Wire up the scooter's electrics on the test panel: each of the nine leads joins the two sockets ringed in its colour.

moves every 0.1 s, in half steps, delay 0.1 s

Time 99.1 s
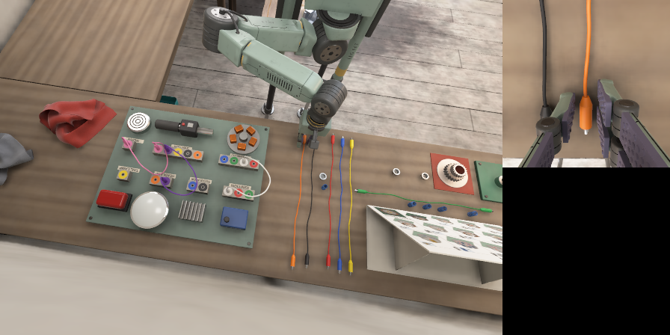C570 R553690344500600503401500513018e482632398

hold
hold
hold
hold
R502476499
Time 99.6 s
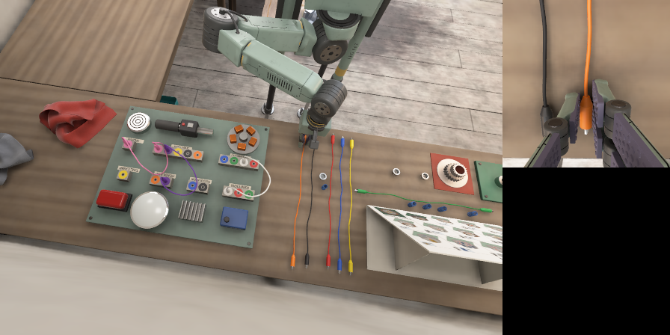C570 R553690344500600503401500513011e482632398

R501448497496500501500
R499418496487500502500
R499400496480500502500e503468529
R499382496473500504500e506464533
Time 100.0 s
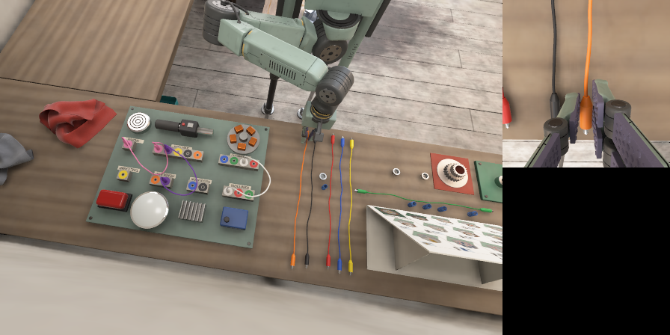C570 R553678343499600497401500513011e483628400

R495376493471500503500
R480378489469500504500
R459388482466500504500
R424420475469500504500
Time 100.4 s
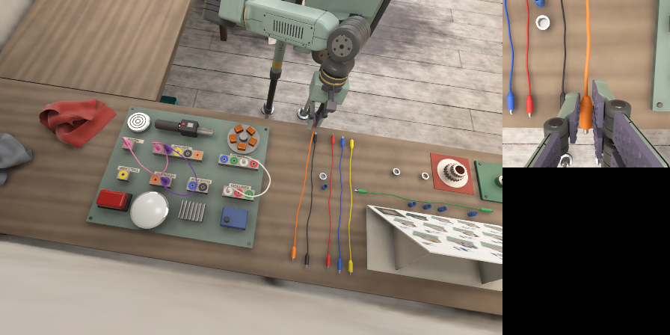C570 R551653342497597476401500513011e484621408

R395456468473500504500
R380488464478502503500e484548575
R375502463481502504500e489544578
R373506464481500504500e491554565
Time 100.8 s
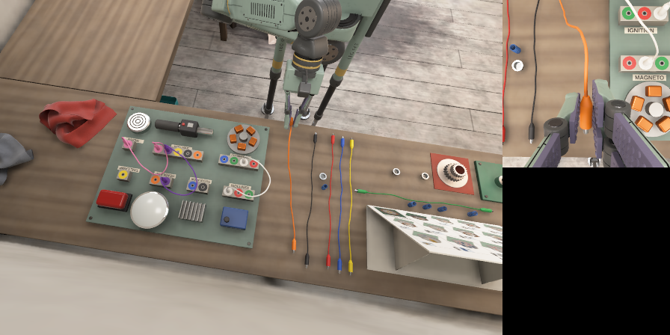C570 R530645335495591459401500514011e481628421

R370506463481500504500
R373508464481500504500
R372508462481502504500
R372508462481502504500
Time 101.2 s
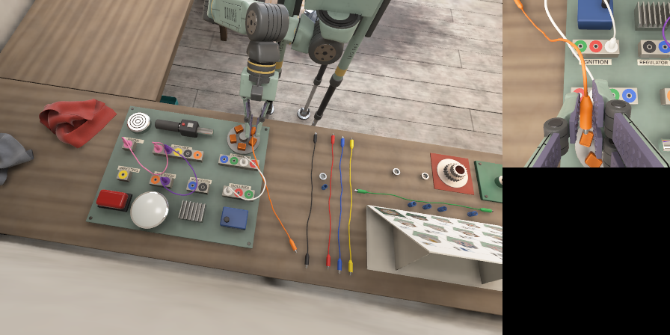C570 R504646328493585448401500513011e479640431

R375508463481500504500
R376512464481500504500
R378518465482502503500
R394538469485502503500
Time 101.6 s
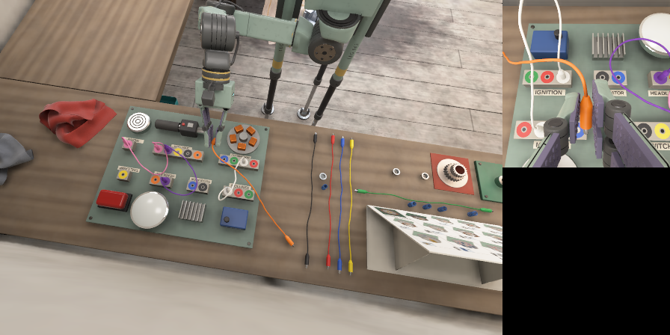C570 R478648321492577437401501513011e478651434

R411562474486502505500
R448580485
R475592493
R495594496498500501500
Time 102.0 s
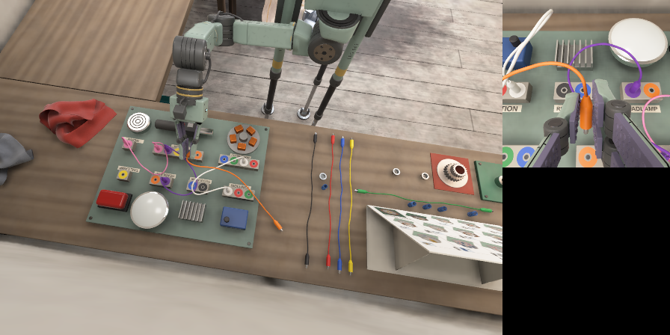C570 R463661317490572432401500514011e479662434

R500586500
R501572502
R501554502
R501528504
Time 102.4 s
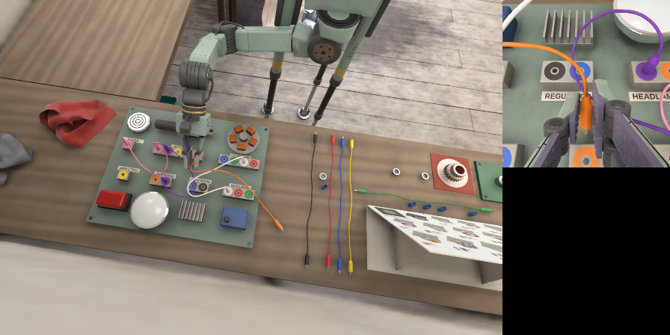C570 R463677316490572431401500514011e481674438

R501510509
R502496513
R501492516
R503490518
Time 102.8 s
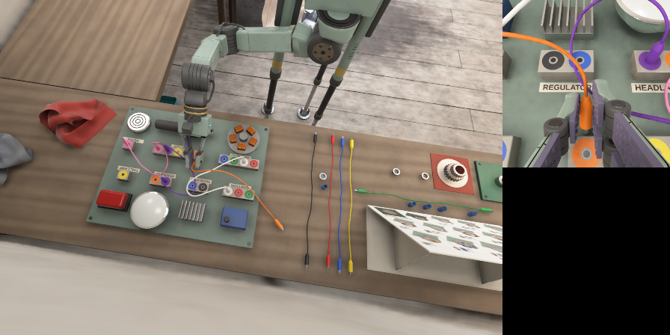C570 R463679319490572431401500514011e483677440

R503492518
R503494518
R502496513502500499497
R501500509
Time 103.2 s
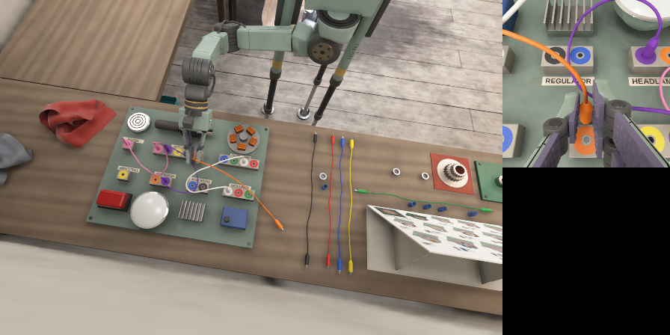C570 R463678322490572431401500514011e483676442

R501500504
R499500503500500500500
hold
hold
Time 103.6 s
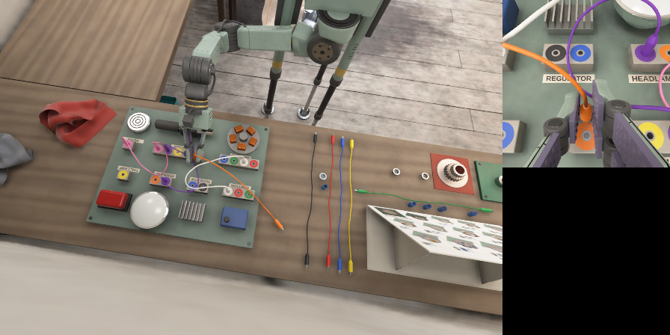C570 R463678322490572431401500514011e483677443

hold
R499490503500500500494
R501482504498500501494
R504482519498500501494
R504490531
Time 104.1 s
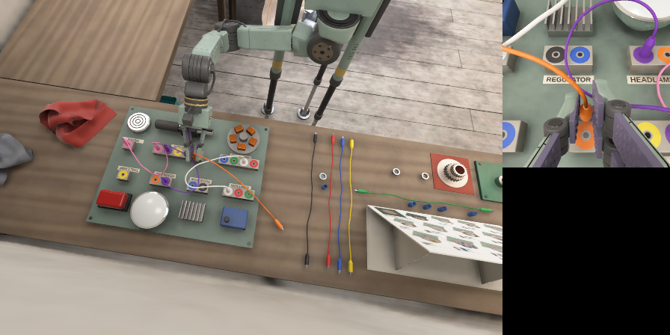C570 R463676323490571430401500514011e483676443

R503498525
R501506512
R500512500
R499516498
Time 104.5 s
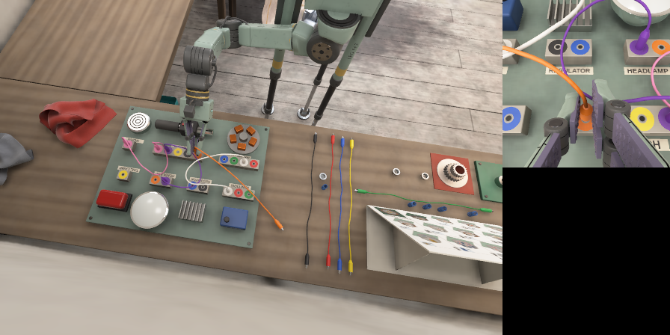C570 R464675327490571430401500514011e485677447

R500516500
R502516499
R500514500
hold
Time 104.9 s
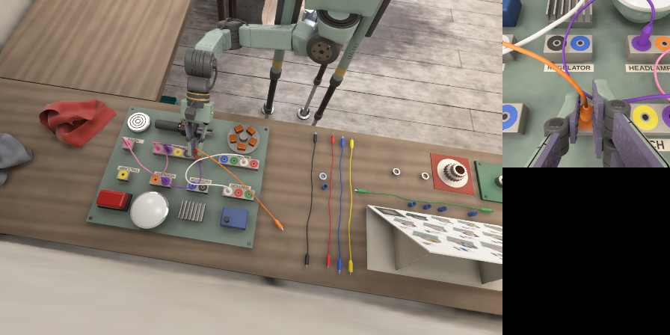C570 R464677327490570430401499514011e486679447

hold
R501514497
R501518497506498501500
R499524496506484501500
R499528496504476499500
